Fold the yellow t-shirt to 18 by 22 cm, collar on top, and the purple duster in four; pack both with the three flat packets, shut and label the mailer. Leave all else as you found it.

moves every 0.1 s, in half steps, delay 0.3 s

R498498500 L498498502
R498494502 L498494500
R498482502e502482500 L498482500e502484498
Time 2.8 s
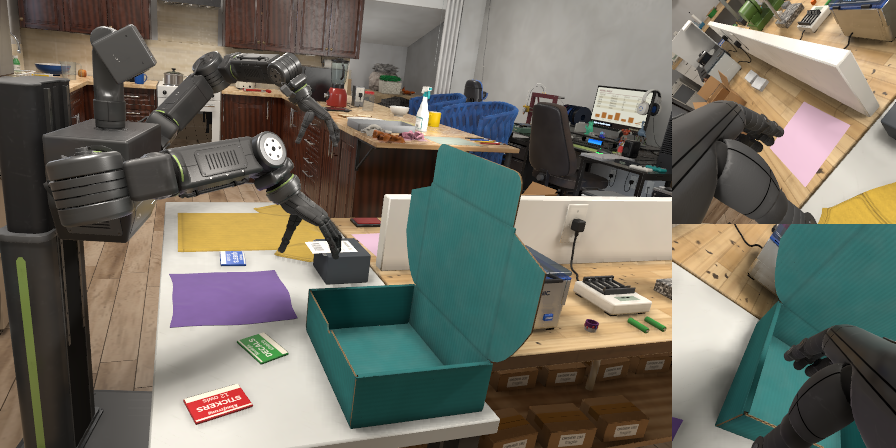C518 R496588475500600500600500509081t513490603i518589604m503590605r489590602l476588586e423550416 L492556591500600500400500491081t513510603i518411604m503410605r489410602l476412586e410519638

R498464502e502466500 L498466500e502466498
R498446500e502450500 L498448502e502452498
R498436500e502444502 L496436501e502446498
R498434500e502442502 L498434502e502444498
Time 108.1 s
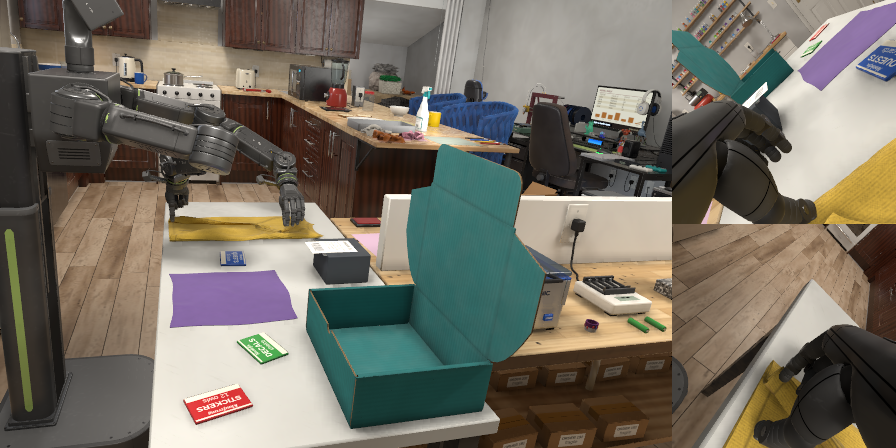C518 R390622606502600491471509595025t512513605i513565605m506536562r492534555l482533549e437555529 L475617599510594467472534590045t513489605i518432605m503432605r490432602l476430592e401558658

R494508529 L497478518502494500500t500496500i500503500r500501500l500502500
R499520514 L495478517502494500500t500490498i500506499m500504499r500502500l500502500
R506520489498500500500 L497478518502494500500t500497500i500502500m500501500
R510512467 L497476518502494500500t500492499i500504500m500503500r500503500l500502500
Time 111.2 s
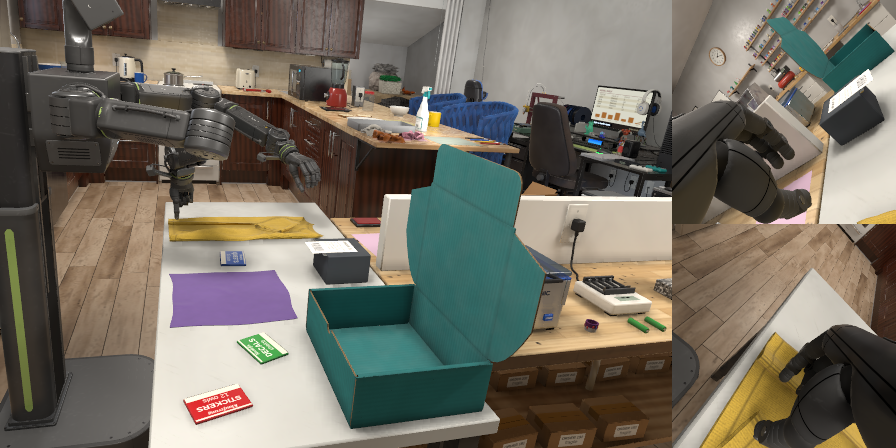C518 R396617596504599487471514595025t512513605i513565605m506536562r492534555l482533549e437545519 L487592618541584464447554565028t513481605i518440605m504440605r490440602l476438592e393546677

L452556656513430551500e457512543
L419570627512448565500e458516541
L396574590509468573500e458518537
L392564557503486570500e466504528
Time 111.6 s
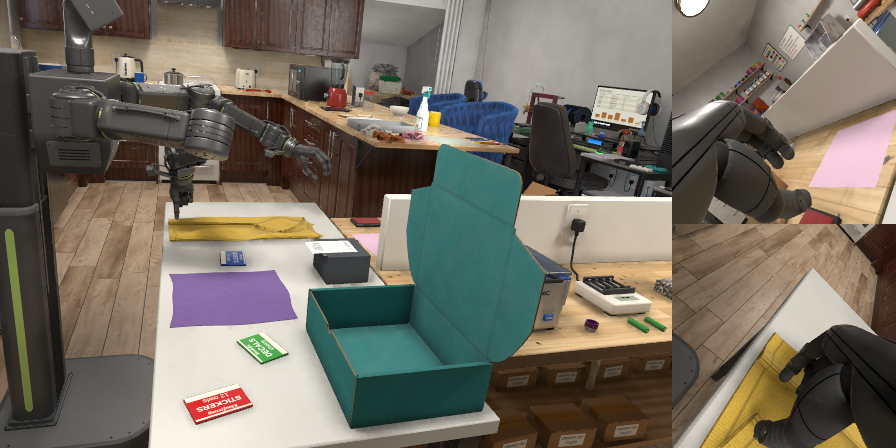C518 R396617596504599487471514595025t512513605i513565605m506536562r492534555l482533549e437545519 L494590645553584487422554531028t513481605i518440605m504440605r490440602l476438592e387544684

L401550530501496561500e478502518
L424532514498502544500
L451516503499502528500
L474506499499502514500
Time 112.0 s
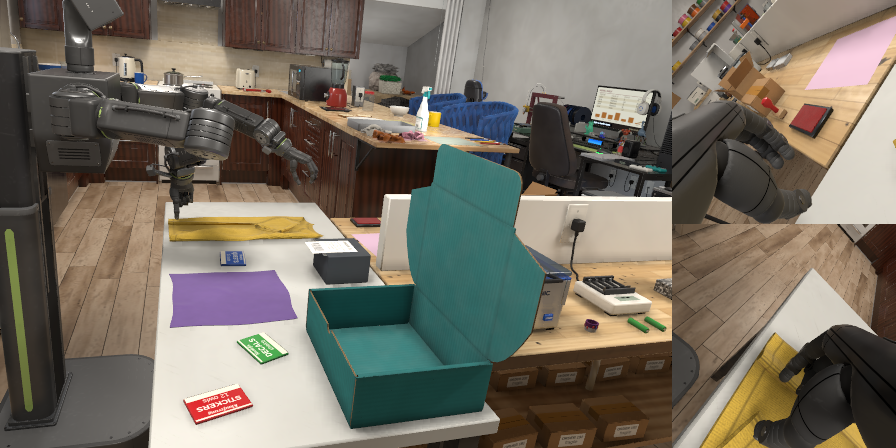C518 R396617596504599487471514595025t512513605i513565605m506536562r492534555l482533549e437545519 L478603664516599501402516511028t513481605i518440605m504440605r490440602l476438592e378546692

hold
hold
hold
hold
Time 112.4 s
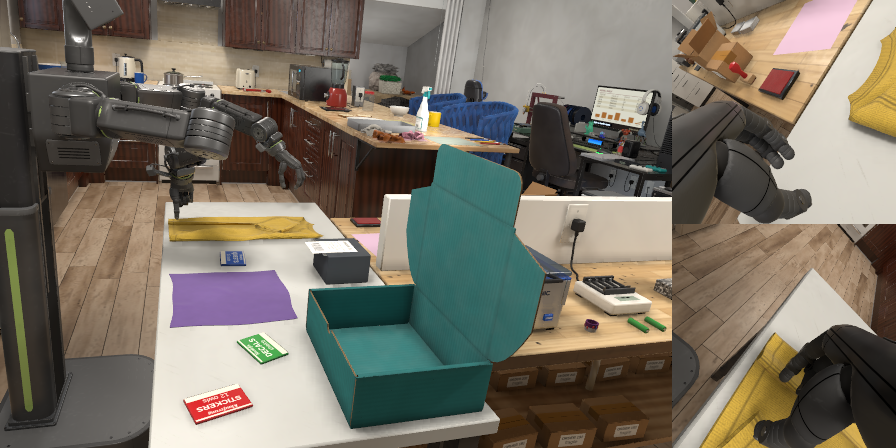C518 R396617596504599487471514595025t512513605i513565605m506536562r492534555l482533549e437545519 L469606665501600500401501512028t513481605i518440605m504440605r490440602l476438592e377546693

hold
R494498499499506506500
R492496500497516516500e498502498
R485492503494530529500e498500498
R482486509491546547500e500496490
R479478516490564563500e499496486
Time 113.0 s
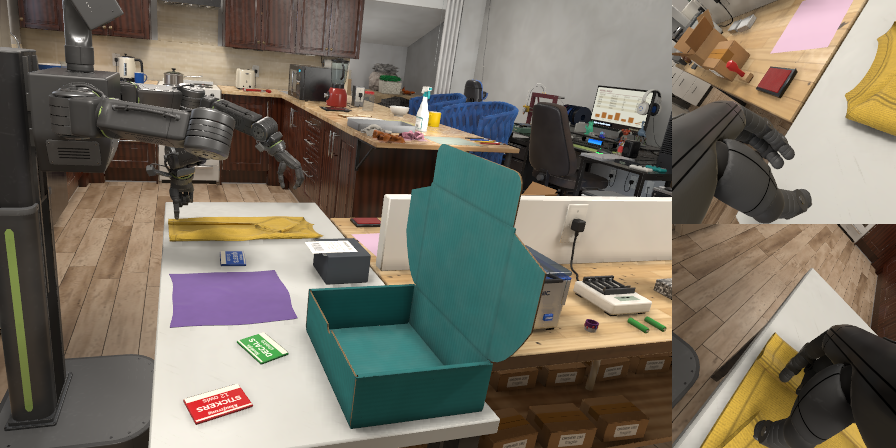C518 R396617596502599486472514595025t512513605i513565605m506536562r492534555l482533549e437545519 L469606665500600500401500512028t513481605i518440605m504440605r490440602l476438592e377546693

R482464529487582579500e497498485
R488450543484598595500e496502479
R505434558481612610500e496500479
R531418573480626627500e495502475
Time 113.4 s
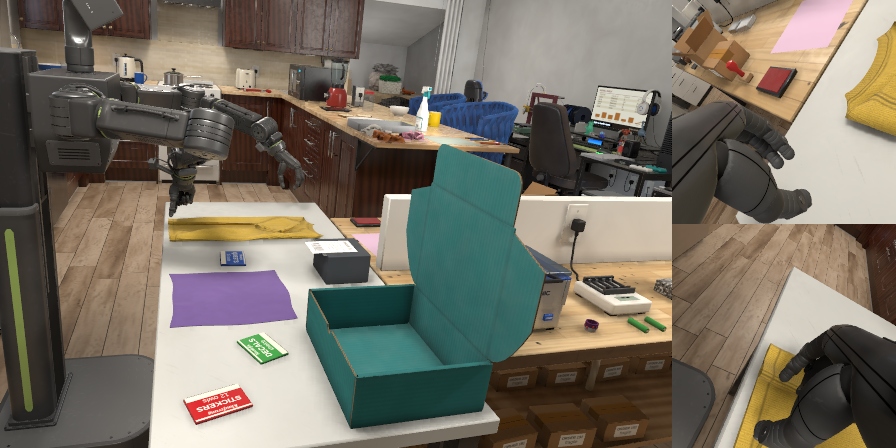C518 R392614598471595485495514599025t512513605i513565605m506536562r492534555l482533549e437545517 L469606665500600500401500512028t513481605i518440605m504440605r490440602l476438592e377546693

R568404584480638641500e494502468
R612394588481648653500e492504468
R660396581485656666500e492502468
R708404563491660677500e491504464
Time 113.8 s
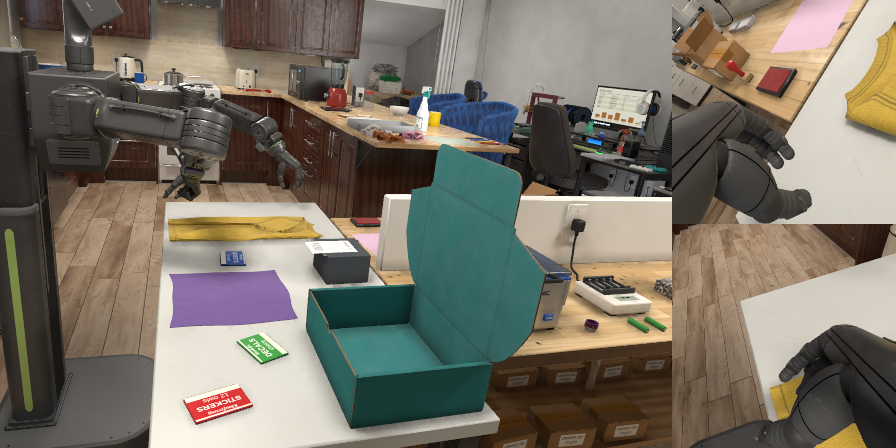C518 R391604606424565507536532588025t512513605i513565605m506536562r492534555l482533549e436545514 L469607665500600500401500512028t513481605i518440605m504440605r490440602l476438592e377546693

R750422533501664687500
R776446491512666694500
R783476445526666698500
R768504406538664696500
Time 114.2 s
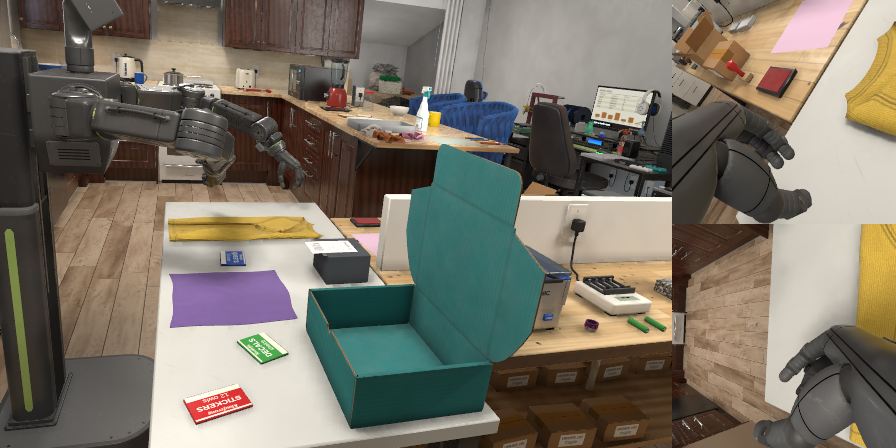C518 R414585622433495574541580543025t512513605i513565605m506536562r492534555l482533549e435544509 L469606665500600500401500512028t513481605i518440605m504440605r490440602l476438592e377547693

R735532375551660693500
R689552362561656686500e492498478
R638566363571650676500e495496485
R589570374575644665500e498496491
